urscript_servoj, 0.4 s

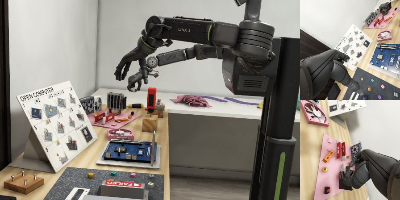R joints 81 74 -98 80 101 -34 -40, 561 -476 168, 15 -22 -96, 83 55 0, 8, tips 15 24 91, 15 51 91, 5 38 54, -8 35 48, -18 35 44. L joints 132 74 -123 113 99 -56 6, 494 294 351, 0 0 -100, -87 50 0, 81, tips 13 10 103, 18 -89 104, 3 -90 105, -11 -90 102, -24 -88 86. Torso joints 748. Base. Camera 396 1415 513, 3 -98 -20, -100 -5 6
servoj([1.4180, 1.2983, -1.7178, 1.3896, 1.7650, -0.5933, -0.6990]) # right
rq_move(231) # right
set_thumb([0.015, 0.024, 0.091]) # right
set_index([0.015, 0.051, 0.091]) # right
set_middle([0.005, 0.038, 0.054]) # right
set_ring([-0.008, 0.035, 0.048]) # right
set_little([-0.018, 0.035, 0.044]) # right
servoj([2.3038, 1.2976, -2.1527, 1.9657, 1.7213, -0.9742, 0.1129]) # left
rq_move(0) # left
set_thumb([0.013, 0.010, 0.103]) # left
set_index([0.018, -0.089, 0.104]) # left
set_middle([0.003, -0.090, 0.105]) # left
set_ring([-0.011, -0.090, 0.102]) # left
set_little([-0.024, -0.088, 0.086]) # left
set_torso([0.748])
set_base([0.000, 0.000, 0.0000])

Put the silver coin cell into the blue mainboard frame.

servoj([1.5993, 1.3685, -1.6459, 1.7832, 1.4875, -0.8350, -0.2921]) # right
rq_move(255) # right
set_thumb([0.015, 0.033, 0.087]) # right
set_index([0.016, 0.043, 0.088]) # right
set_middle([0.005, 0.038, 0.053]) # right
set_ring([-0.009, 0.036, 0.047]) # right
set_little([-0.018, 0.035, 0.043]) # right
servoj([2.3026, 1.2975, -2.1534, 1.9657, 1.7201, -0.9723, 0.1129]) # left
set_base([0.000, 0.000, -0.0003])
